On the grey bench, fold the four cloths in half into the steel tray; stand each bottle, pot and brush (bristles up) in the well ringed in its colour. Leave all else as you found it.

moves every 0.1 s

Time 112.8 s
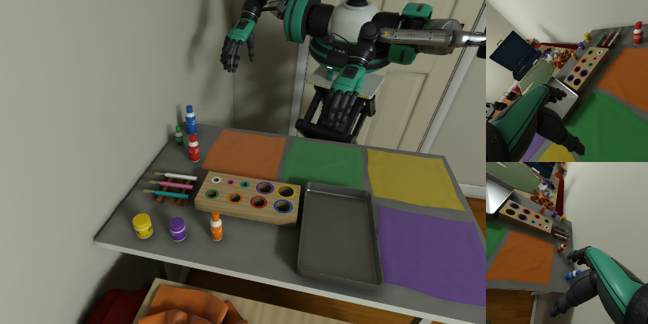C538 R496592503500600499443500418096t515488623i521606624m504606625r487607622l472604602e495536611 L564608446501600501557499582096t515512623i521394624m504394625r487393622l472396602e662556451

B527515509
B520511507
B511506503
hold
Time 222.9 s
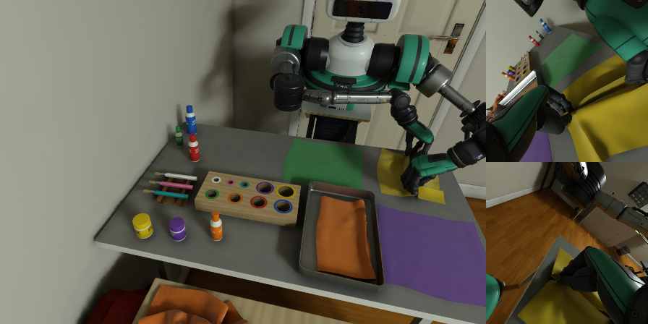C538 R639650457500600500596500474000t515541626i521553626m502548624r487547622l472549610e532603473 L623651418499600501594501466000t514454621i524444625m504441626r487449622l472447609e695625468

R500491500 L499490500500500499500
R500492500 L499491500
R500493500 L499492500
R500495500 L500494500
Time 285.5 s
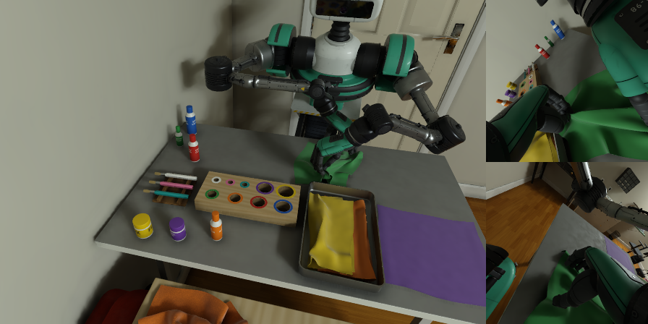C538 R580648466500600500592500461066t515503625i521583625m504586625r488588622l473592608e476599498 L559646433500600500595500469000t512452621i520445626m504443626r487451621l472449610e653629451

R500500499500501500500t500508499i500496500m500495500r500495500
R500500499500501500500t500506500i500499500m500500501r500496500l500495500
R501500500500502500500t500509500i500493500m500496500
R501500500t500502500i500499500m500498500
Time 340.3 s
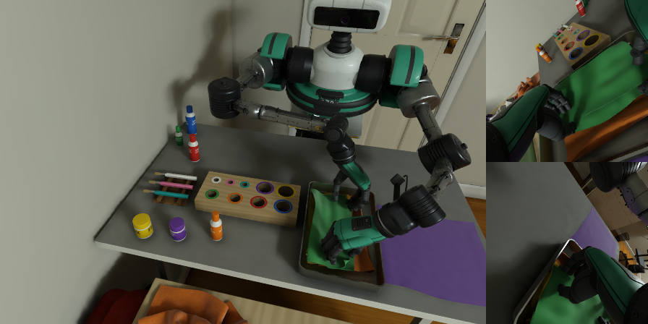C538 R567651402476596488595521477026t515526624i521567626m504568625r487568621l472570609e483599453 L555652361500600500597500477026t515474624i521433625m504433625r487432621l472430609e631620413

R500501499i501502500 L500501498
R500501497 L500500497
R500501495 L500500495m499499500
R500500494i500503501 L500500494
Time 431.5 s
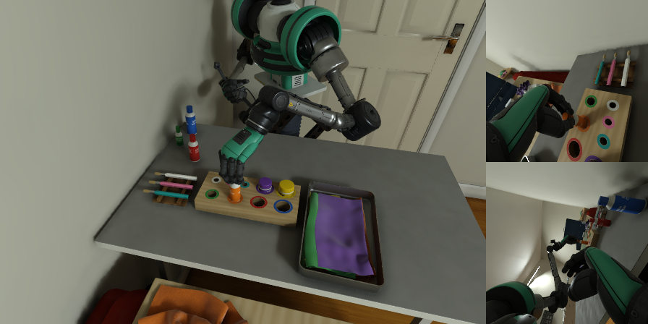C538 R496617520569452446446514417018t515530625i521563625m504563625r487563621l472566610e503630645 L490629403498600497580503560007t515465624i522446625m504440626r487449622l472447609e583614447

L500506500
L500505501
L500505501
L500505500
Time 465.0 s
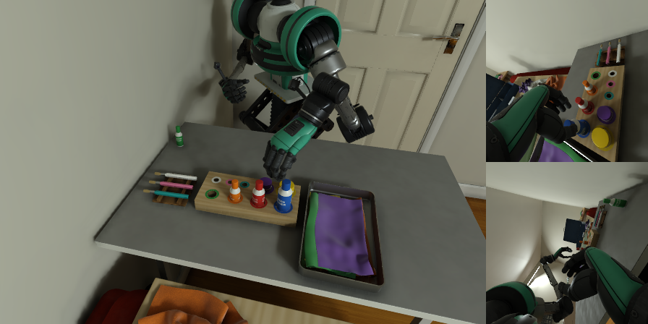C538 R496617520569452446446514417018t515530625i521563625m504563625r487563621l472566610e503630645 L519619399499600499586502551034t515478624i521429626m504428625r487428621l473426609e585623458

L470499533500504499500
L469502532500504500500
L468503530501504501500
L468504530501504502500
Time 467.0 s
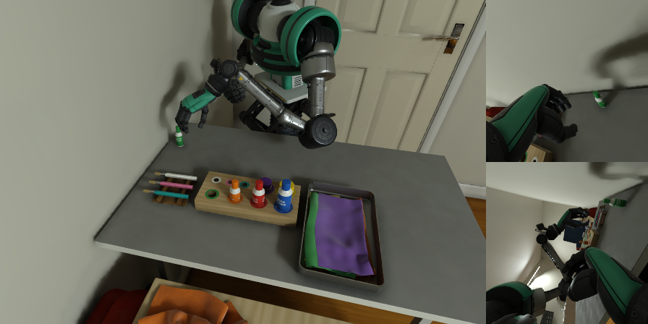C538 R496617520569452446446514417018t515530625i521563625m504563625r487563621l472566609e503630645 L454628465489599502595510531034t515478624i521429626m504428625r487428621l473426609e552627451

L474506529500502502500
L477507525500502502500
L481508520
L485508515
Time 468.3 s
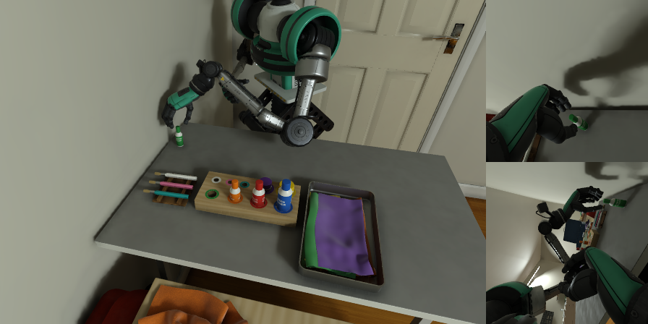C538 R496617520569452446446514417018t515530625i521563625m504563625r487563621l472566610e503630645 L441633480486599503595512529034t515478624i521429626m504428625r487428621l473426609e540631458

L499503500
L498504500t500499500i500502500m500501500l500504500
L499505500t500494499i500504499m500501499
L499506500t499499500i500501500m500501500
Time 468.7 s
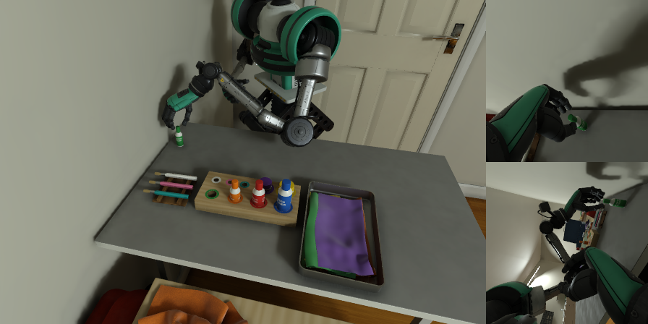C538 R496617520569452446446514417018t515530625i521563625m504563625r487563621l472566610e503630645 L440635480487599503595512529026t516474624i521434625m504432625r487433621l472430609e540631458

L499506500t500496499i500503499
L499505500t501490497i500505498m500504499
L500505500501500500500t500501501i500499500m500501500
L500506500
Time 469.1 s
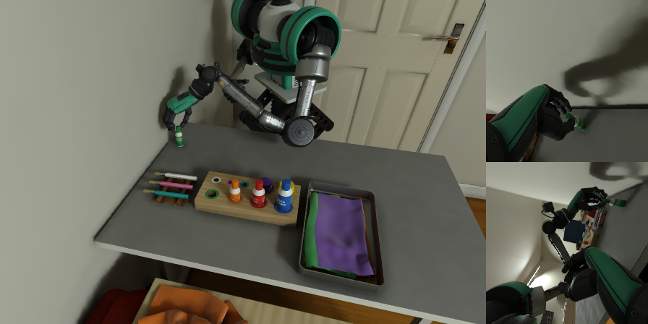C538 R496617520569452446446514417018t515530625i521563625m504563625r487563621l472566610e503630645 L440637480487599503595512529015t516467623i521438624m504435625r487433621l472431609e541632458

L500506500t499506502
L501505500m500499500
L501503500
hold
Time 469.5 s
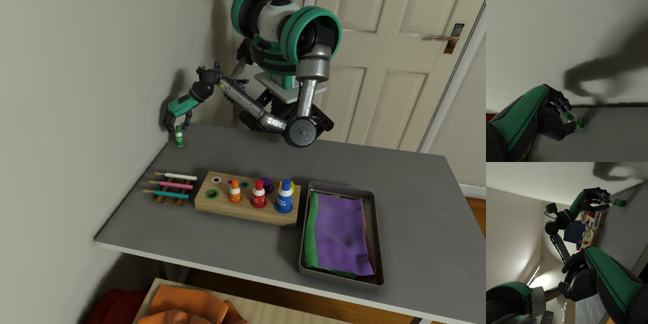C538 R496617520569452446446514417018t515530625i521563625m504563625r487563621l472566610e503630645 L440639480487599504595512529023t515473625i521434625m504434625r487433621l472431609e542632459

hold
Lt500494500i500504500m500505500r500504500l500505500
hold
Lt500494500i500505500m500505500r500505500l500506500
Lt500495500i500505500m500505500r500505500l500506500
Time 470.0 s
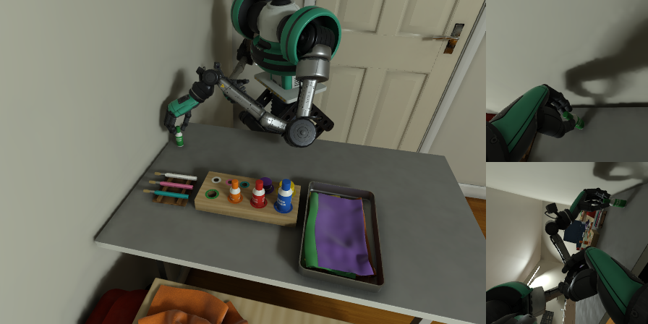C538 R496617520569452446446514417018t515530625i521563625m504563625r487563621l472566610e503630645 L440639480487599504595512529013t515467625i521438625m504439625r487437621l472436610e542632459

Lt500495500i500505500m500505500r500505500l500506500
Lt500495500i500505500m500505500r500505500l500506500
Lt500500499i500505500m500499500r500505500l500506500
Lt500493498i500503499m500502499r500505500
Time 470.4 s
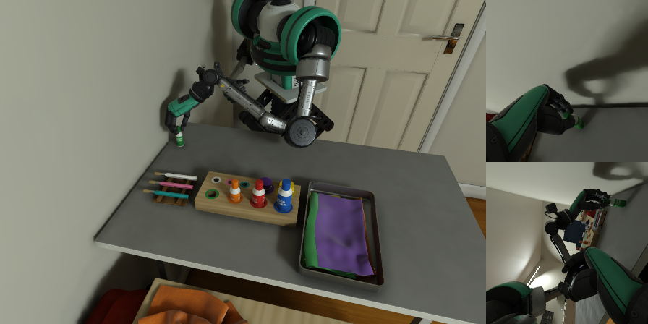C538 R496617520569452446446514417018t515530625i521563625m504563625r487563621l472566610e503630645 L440639480486599504595512529008t515465625i521443626m504441626r487444621l472443610e542632459

Lt501486495i500504498m500504498
hold
Lt501488496i499505498
Lt501490497m500505498
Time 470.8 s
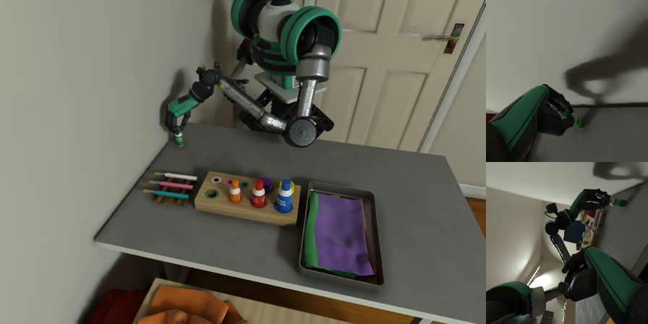C538 R496617520569452446446514417018t515530625i521563625m504563625r487563621l472566610e503630645 L440639480487599504595512529006t516462624i521443625m504440626r487447621l472446610e542632459

hold
hold
hold
hold
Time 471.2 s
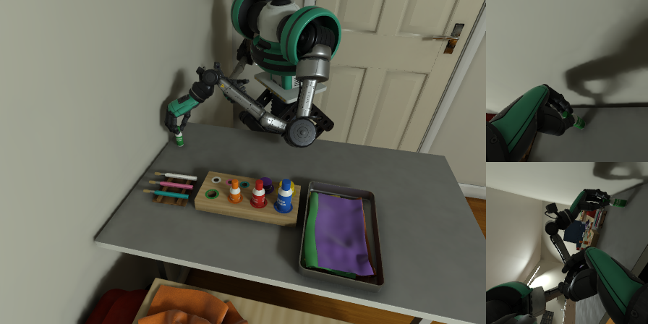C538 R496617520569452446446514417018t515530625i521563625m504563625r487563621l472566610e503630645 L440639480487599504595512529006t516463624i521443625m503441626r487447621l472446610e542632459

L500495500
L501491499
L501485499
L502482497t500491497
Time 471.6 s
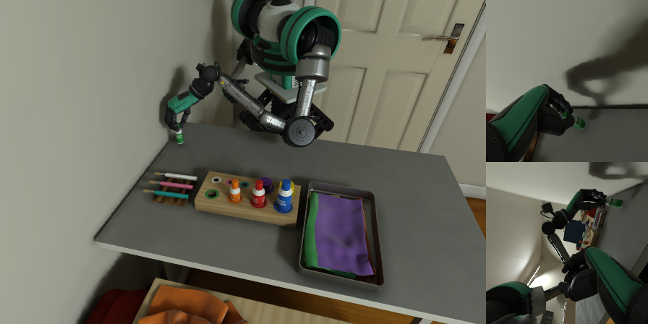C538 R496617520569452446446514417018t515530625i521563625m504563625r487563621l472566610e503630645 L440635479486599504595512529006t516463624i521443625m503441626r487447621l472446610e541632458

L505479493
L508479487
L512480479
L515481471
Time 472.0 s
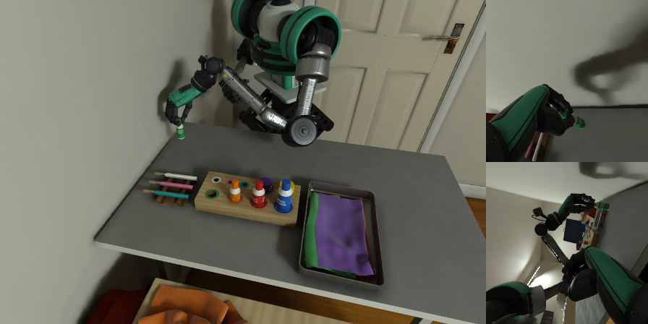C538 R496617520569452446446514417018t515530625i521563625m504563625r487563621l472566610e503630645 L444627473486599504595512529006t516463624i521443625m503441626r487447621l472446610e541629455

L517485466500499500500t499491497m501506497
L518488465500498500500
L518492465499496500500
L518496464499494499500
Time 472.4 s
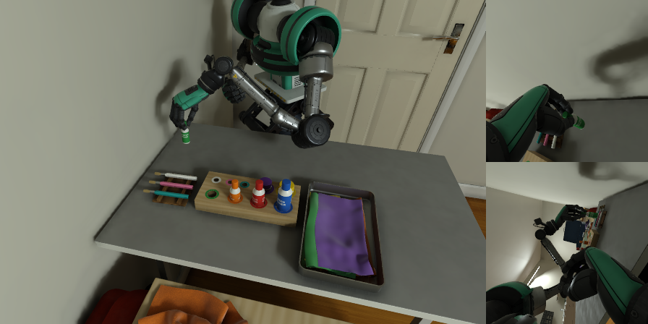C538 R496617520569452446446514417018t515530625i521563625m504563625r487563621l472566610e503630645 L450623460486599503594512532006t515463624i521443625m504441625r487447621l472446610e549626450

L517498463499494499500
L517499463499494499500
L517499463499493500500
L518499463499493500500
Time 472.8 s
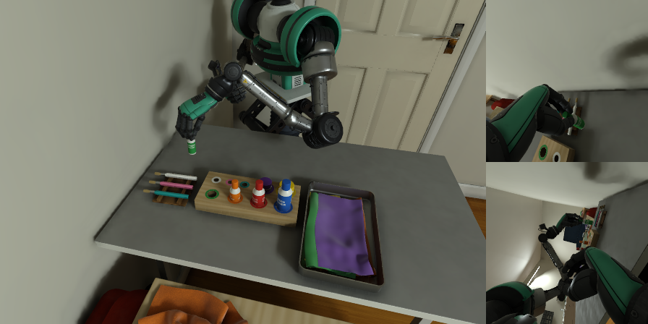C538 R496617520569452446446514417018t515530625i521563625m504563625r487563621l472566610e503630645 L458622443486599500590512541006t515463624i521443625m504441625r487447621l472446610e557624448

L518499463499493500500
L518499463499494499500
L518500463499494499500
L517500463499494500500
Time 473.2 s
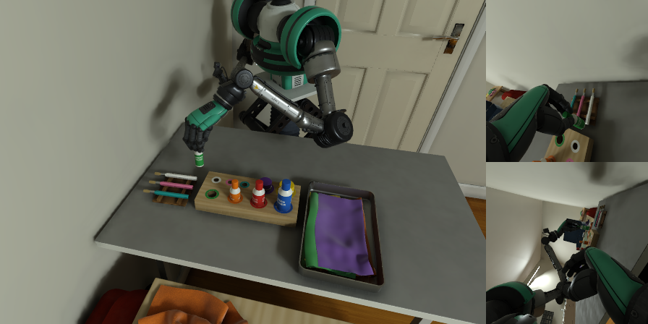C538 R496617520569452446446514417018t515530625i521563625m504563625r487563621l472566610e503630645 L465622427487599498587512549006t515463624i521443625m504441625r487447621l472446610e564622447

L517501463499495500500
L517502464t499490497i500506498
L516503467500498499500i500505498
L514505471t499489497i500506498
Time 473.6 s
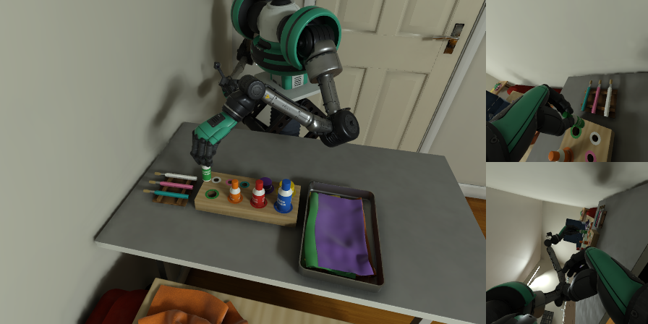C538 R496617520569452446446514417018t515530625i521563625m504563625r487563621l472566610e503630645 L472623413487599498584512552006t515463624i521444625m504441625r487447621l472446610e569621447

L511507478t500487496
L508510485t500488496
L505510491t500491497i499504499
L503509495
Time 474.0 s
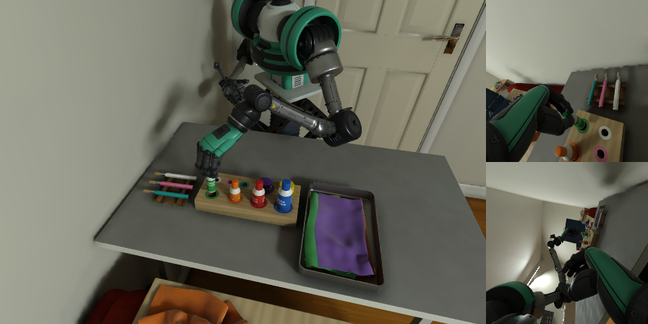C538 R496617520569452446446514417018t515530625i521563625m504563625r487563621l472566610e503630645 L475627407488599498584512552006t515463624i521443625m504441625r487447621l472446610e571621448

hold
Li500505498
L500500500
hold
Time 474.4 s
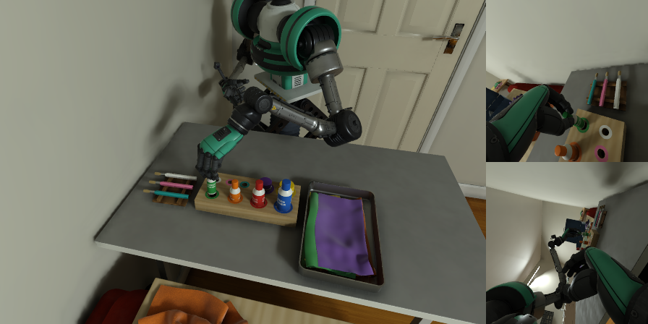C538 R496617520569452446446514417018t515530625i521563625m504563625r487563621l472566610e503630645 L475628407488599497584512552006t515463625i521444625m504441625r487447621l472446610e571621448

hold
L500501500
L499503501
hold
L500502500
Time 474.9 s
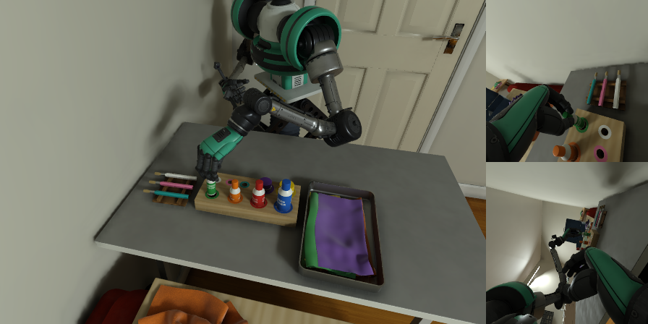C538 R496617520569452446446514417018t515530625i521563625m504563625r487563621l472566610e503630645 L474629407488599497584512552006t515463625i521444625m504441625r487447621l472446610e571622449

L500503500
L500505500
L500505500
L501505500
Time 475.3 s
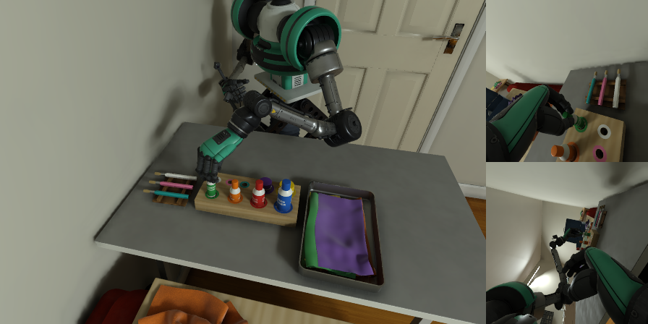C538 R496617520569452446446514417018t515530625i521563625m504563625r487563621l472566610e503630645 L474631407488599497584512552006t515463625i521444625m504441625r487447621l472446610e572622449

L500505500
L500505500
L500505500
L500506500
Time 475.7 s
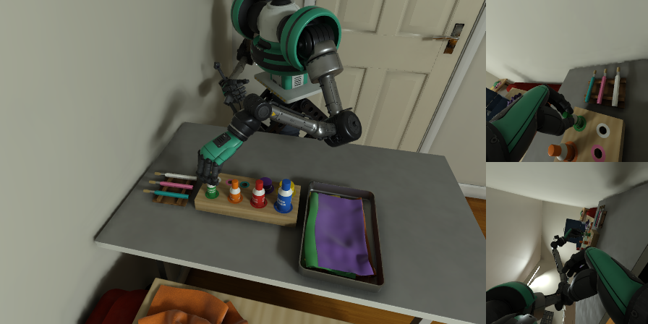C538 R496617520569452446446514417018t515530625i521563625m504563625r487563621l472566610e503630645 L474633407487599497584512552006t515463625i521444625m504441625r487447621l472446610e572623450

L500506500
L500506500
L500505500t501490497
L500505501
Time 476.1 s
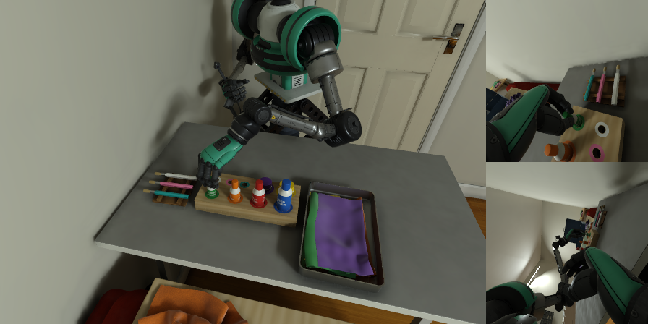C538 R496617520569452446446514417018t515530625i521563625m504563625r487563621l472566610e503630645 L474636407488599497584512552006t515463625i521444625m504441625r487447621l472446610e573624451

L500505501
L500505500
hold
L500500500t501489496i499505498m501507497
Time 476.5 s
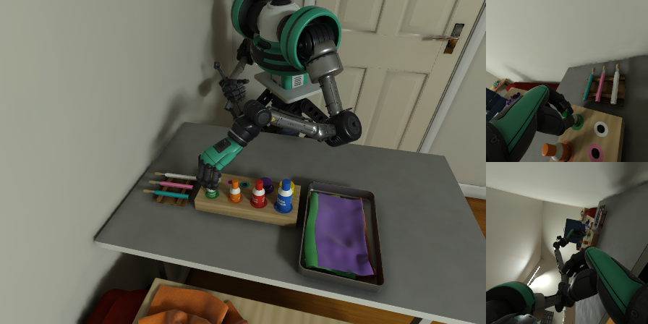C538 R496617520569452446446514417018t515530625i521563625m504563625r487563621l472566609e503630645 L474637407487599497584512552005t515463624i521444625m504441625r487447621l472446610e573624452

Lt501488496
L500500500
hold
hold
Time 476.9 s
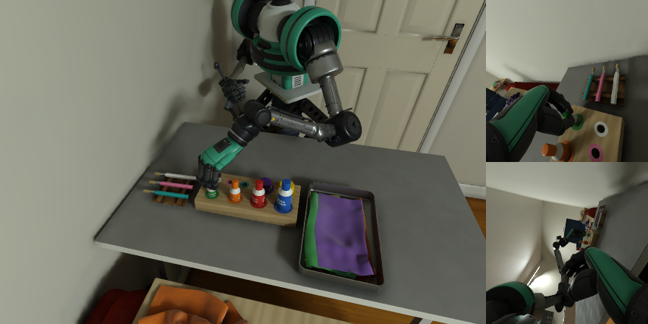C538 R496617520569452446446514417018t515530625i521563625m504563625r487563621l472566610e503630645 L474637407487599497584512552005t515463624i521444625m504441625r487447621l472446610e573624452

hold
Lt501491497i499505498m500505498
Lt500496499i500502499m500502499
Lt500501500i500499500m500499500
Lt500501500i500499500r500498500l500498500
Lt500502500i500498500m500498500r500497500l500497500
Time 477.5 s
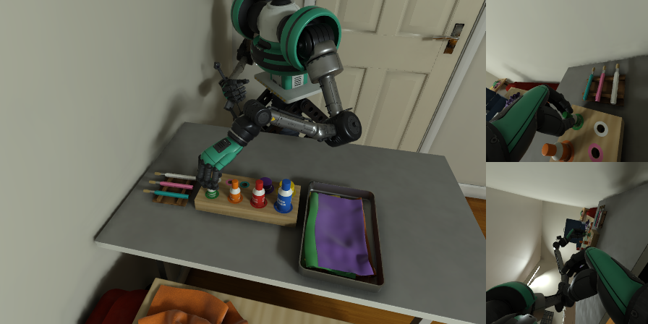C538 R496617520569452446446514417018t515530625i521563625m504563625r487563621l472566610e503630645 L474637407488599497584512552009t515465625i521442625m504439626r487446621l472445610e573624452

Lt500502500i500497500m500498500r500497500l500497500
Lt500506500i500494500m500495500r500494500l500494500
Lt500510500i500491501m500492500r500491500l500489500
Lt500508500m500495500r500491500
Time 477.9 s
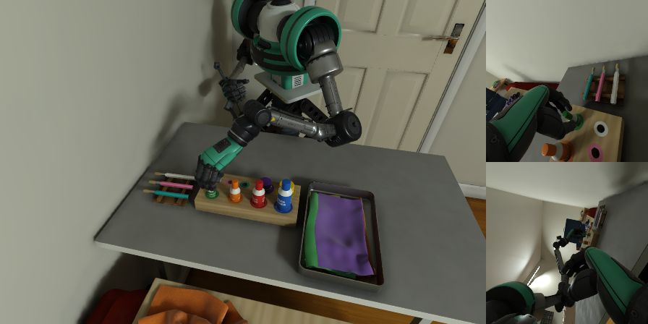C538 R496617520569452446446514417018t515530625i521563625m504563625r487563621l472566610e503630645 L474637407488599497584512552024t515472625i521434625m504432626r487438621l472436610e573624452

Li500496500r500491500l501492500
Ll500495500
hold
hold
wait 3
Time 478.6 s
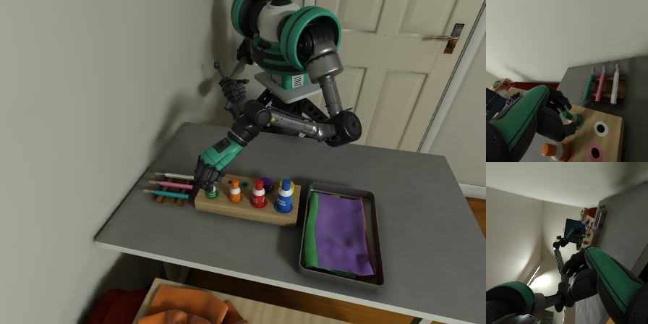C538 R496617520569452446446514417018t515530625i521563625m504563625r487563621l472566610e503630645 L474637407487599497584512552028t515475625i521432625m504432626r487431621l472429610e573624452

L500496500
L500491500
L500485501
L499482501
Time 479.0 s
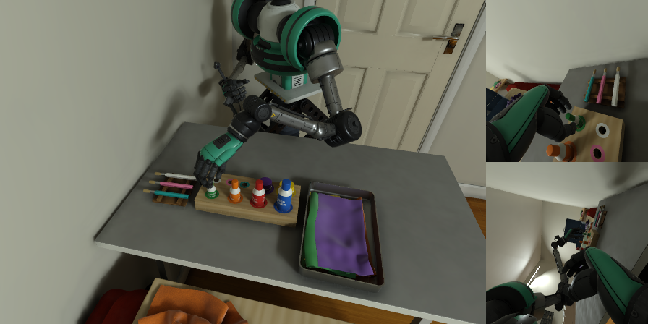C538 R496617520569452446446514417018t515530625i521563625m504563625r487563621l472566610e503630645 L474633407487599497584512552028t515475625i521432625m504432626r487431621l472429610e572623451

L497482503
L495484505
L495488507
L495491506
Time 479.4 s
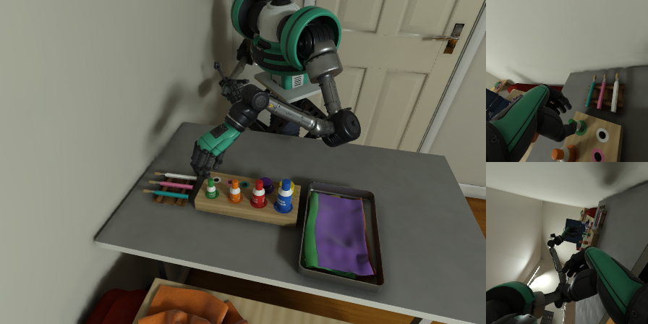C538 R496617520569452446446514417018t515530625i521563625m504563625r487563621l472566610e503630645 L473627409488599497584512552028t515475625i521432625m504432626r487431621l472429610e570621448

hold
hold
hold
L499500500
L497501502499503501500
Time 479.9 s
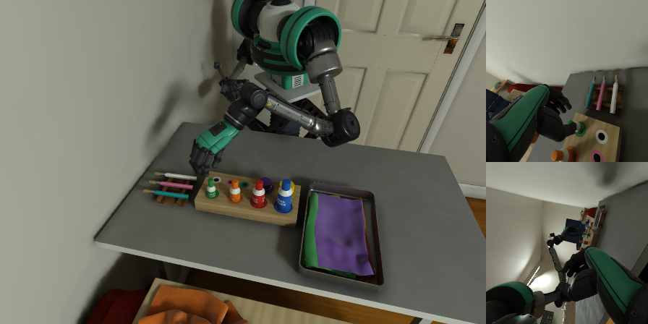C538 R496617520569452446446514417018t515530625i521563625m504563625r487563621l472566610e503630645 L472626410488599497584512552028t515475625i521432625m504432626r487431621l472429610e570621447

L493502506498506503500e504500501
L489504510497510506500e507499502
L484506514497514508500e510499503
L481506518496517511500e511499504
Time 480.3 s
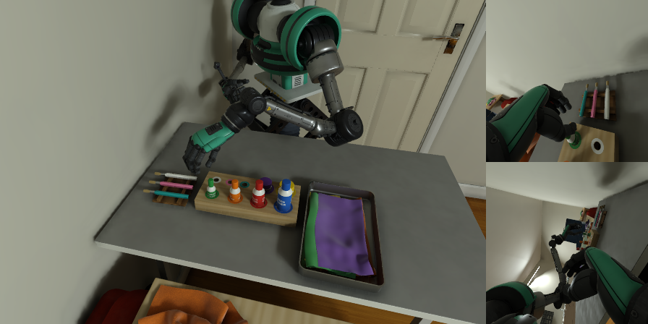C538 R496617520569452446446514417018t515530625i521563625m504563625r487563621l472566610e503630645 L466628414478598496590522537028t515475625i521432625m504432626r487431621l472429610e572621448

L480506521495518514500e514499504
L480504523495518517500e516499505
L481503524495516520500e517498506
L483500522495513522500e518497507
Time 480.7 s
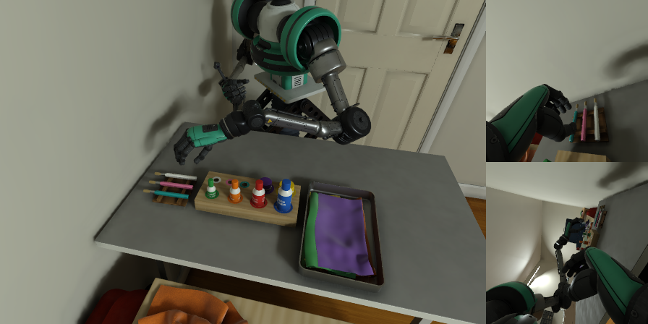C538 R496617520569452446446514417018t515530625i521563625m504563625r487563621l472566610e503630645 L458629424454589497588546514028t515475625i521432625m504432626r487431621l472429610e578620450

L488499518495509523500e519496507
L492497512495504523500e518495506
L497497506495499522500e518495506
L502497500495495520500e517494505
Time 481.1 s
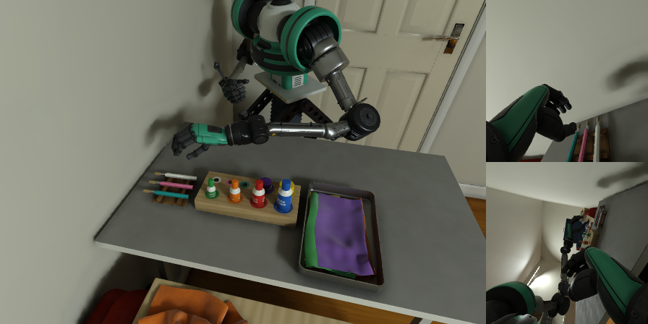C538 R496617520569452446446514417018t515530625i521563625m504563625r487563621l472566610e503630645 L454627428429570493570571507028t515475625i521432625m504432626r487431621l472429610e585618452

L506499494496492517500
L509501489497489514500e513493504
L511503486497488511500e511494503
L512504487497488508500e509494502
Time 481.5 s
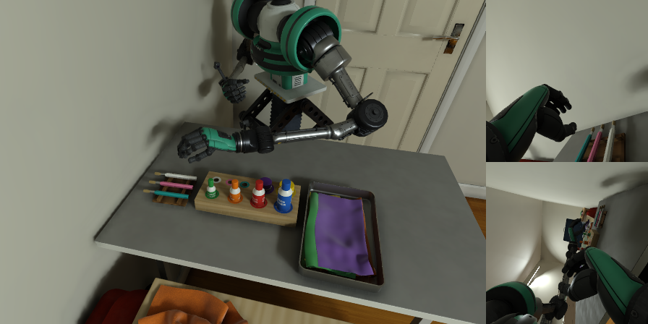C538 R496617520569452446446514417018t515530625i521563625m504563625r487563621l472566610e503630645 L458627422420556478554583513028t515475625i521432625m504432626r487431621l472429610e591615454

L511505488498490505500e507496502
L509504491499492503500e505497502
L505503495499495501500e503499501
L502501498
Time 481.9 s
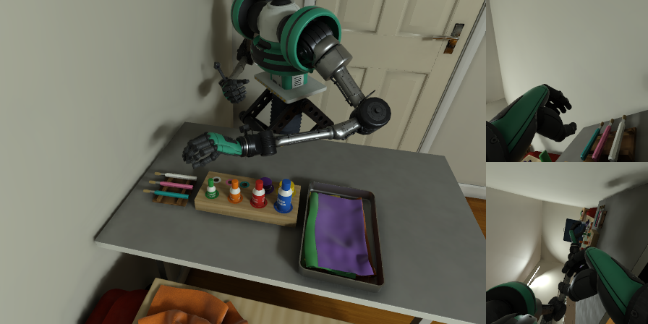C538 R496617520569452446446514417018t515530625i521563625m504563625r487563621l472566610e503630645 L461629419421552469550585516028t515475625i521432625m504432626r487431621l472429610e593614454

hold
hold
hold
L500499500500500501500
L498496499501498503500
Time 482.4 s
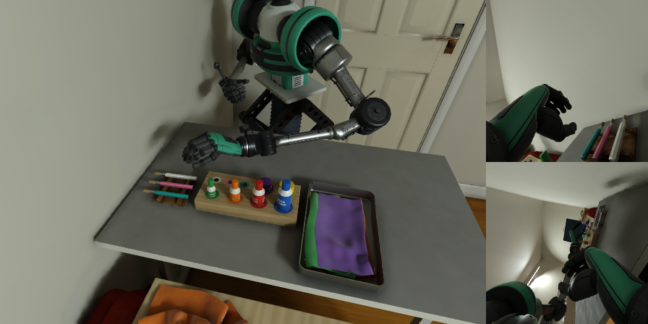C538 R496617520569452446446514417018t515530625i521563625m504563625r487563621l472566610e502630645 L461629418420552469549586516028t515475625i521432625m504432626r487431621l472429610e593614454

L495491497501495506500e495505500
L493485495502492510500e491507499
L491482492503488513500e486510499
L491481489505484515500e481515501
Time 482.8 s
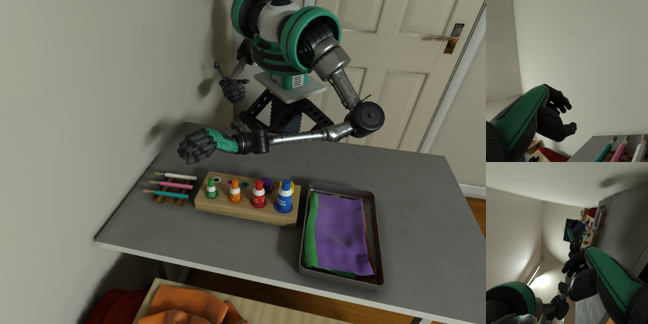C538 R496617520569452446446514417018t515530625i521563625m504563625r487563621l472566610e502630645 L458622416418541460533591526028t515475625i521432625m504432626r487431621l472429610e589617454

L492483487507481514500e477516500
L493488487510478512500e473517500
L493496490513476509500e468517499
L492504495516475504500e464515498
